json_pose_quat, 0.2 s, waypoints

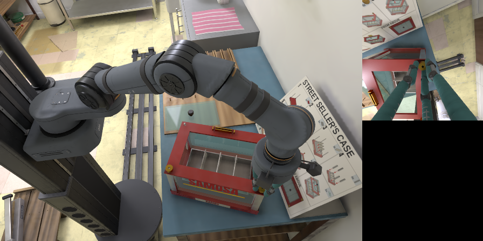R 633 -242 202, 0 1 -100, 37 -93 -1, 22. Base. Camera 441 -501 875, -3 63 -77, 99 -8 -10
{"arm": {"position": [0.633, -0.242, 0.202], "rotation": [0.004, -0.983, -0.186, 0.000], "gripper": 0.022}, "base": [0.000, 0.000, 0.000]}

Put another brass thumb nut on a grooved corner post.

{"arm": {"position": [0.632, -0.241, 0.200], "rotation": [0.002, -0.997, 0.079, 0.003], "gripper": 0.000}}
